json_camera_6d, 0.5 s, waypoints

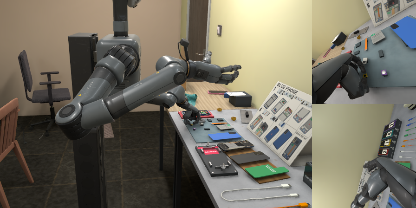R 239 -150 1039, 59 -41 70, 77 55 -33, 96, tips 17 -13 122, 29 106 123, 6 107 125, -18 107 121. L 192 112 1584, -4 95 31, -83 14 -54, 5, tips 17 -31 108, 25 -61 108, 6 -44 75, -13 -40 67. Base. Camera 610, 1 -95 -31
{"right": {"position": [0.239, -0.150, 1.039], "rotation": [0.253, -0.729, -0.636, 0.767, 0.551, -0.327], "gripper": 0.096, "thumb": [0.017, -0.013, 0.122], "index": [0.029, 0.106, 0.123], "middle": [0.006, 0.107, 0.125], "ring": [-0.018, 0.107, 0.121]}, "left": {"position": [0.192, 0.112, 1.584], "rotation": [0.558, 0.279, -0.782, -0.829, 0.142, -0.541], "gripper": 0.005, "thumb": [0.017, -0.031, 0.108], "index": [0.025, -0.061, 0.108], "middle": [0.006, -0.044, 0.075], "ring": [-0.013, -0.040, 0.067]}, "base": [0.000, 0.000, 0.000]}

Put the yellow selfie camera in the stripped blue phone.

{"right": {"position": [0.239, -0.150, 1.039], "rotation": [0.253, -0.729, -0.636, 0.767, 0.551, -0.327], "gripper": 0.096, "thumb": [0.017, -0.013, 0.122], "index": [0.029, 0.106, 0.124], "middle": [0.006, 0.107, 0.125], "ring": [-0.018, 0.107, 0.121]}, "left": {"position": [0.192, 0.111, 1.584], "rotation": [0.558, 0.279, -0.782, -0.829, 0.143, -0.540], "gripper": 0.000, "thumb": [0.017, -0.038, 0.108], "index": [0.024, -0.055, 0.109], "middle": [0.006, -0.044, 0.075], "ring": [-0.013, -0.041, 0.067]}, "base": [0.000, 0.000, 0.000]}
